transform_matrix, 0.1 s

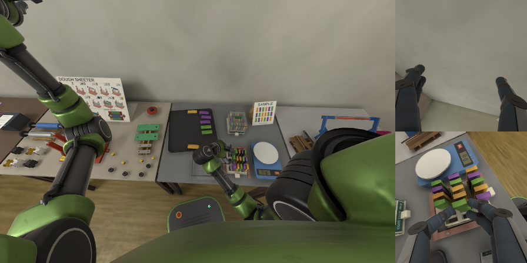R 330 -271 80, -23 -63 -74, -86 49 -15, 21, tips 0 -20 145, 12 20 147, -12 16 146. L 714 346 728, 94 17 28, 26 16 -95, 126, tips 0 75 145, 12 -74 147, -12 -74 147. Base. Head -14 57. Camera 102 -16 781, 53 -13 -84, -24 -97 0
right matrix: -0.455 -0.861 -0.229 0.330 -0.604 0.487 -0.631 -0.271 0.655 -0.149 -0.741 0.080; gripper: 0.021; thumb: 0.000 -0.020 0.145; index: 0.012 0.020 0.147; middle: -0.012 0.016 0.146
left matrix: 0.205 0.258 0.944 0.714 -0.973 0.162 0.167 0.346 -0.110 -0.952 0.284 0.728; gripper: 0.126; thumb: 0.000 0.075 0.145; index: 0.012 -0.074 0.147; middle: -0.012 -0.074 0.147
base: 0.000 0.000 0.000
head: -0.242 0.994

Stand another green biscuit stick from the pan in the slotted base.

right matrix: -0.469 -0.857 -0.214 0.328 -0.600 0.487 -0.635 -0.271 0.648 -0.169 -0.742 0.075; gripper: 0.006; thumb: 0.000 -0.018 0.145; index: 0.012 0.014 0.145
left matrix: 0.205 0.258 0.944 0.714 -0.973 0.161 0.167 0.346 -0.109 -0.953 0.284 0.728
head: -0.240 0.994
